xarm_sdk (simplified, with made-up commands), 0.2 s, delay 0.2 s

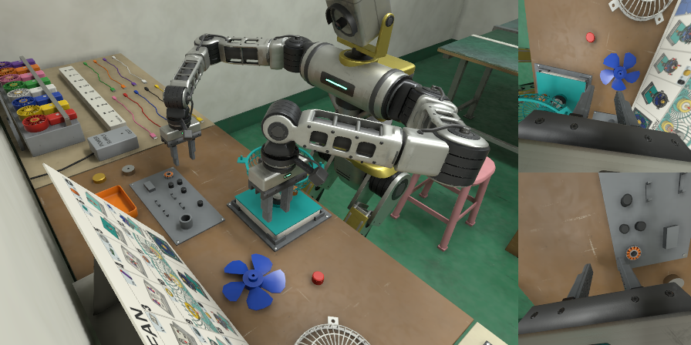R 446 -276 52, 0 0 -100, 100 1 0, 45. L 467 186 198, 0 0 -100, 100 1 0, 38. Base. Camera 835 585 718, -49 -61 -62, -79 61 2
right.set_servo_cartesian([446.0, -276.1, 52.0, 179.8, -0.1, 90.4])
right.set_gripper_position(349)
left.set_servo_cartesian([467.1, 186.0, 197.8, -180.0, -0.3, 90.5])
left.set_gripper_position(291)
base.move(0.0, 0.0, 0.0)

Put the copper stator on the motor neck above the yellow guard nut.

right.set_servo_cartesian([448.0, -276.2, 50.4, 180.1, -0.1, 90.4])
left.set_servo_cartesian([469.6, 186.0, 196.1, -179.8, -0.2, 90.5])
base.move(57.3, 0.0, 0.0)
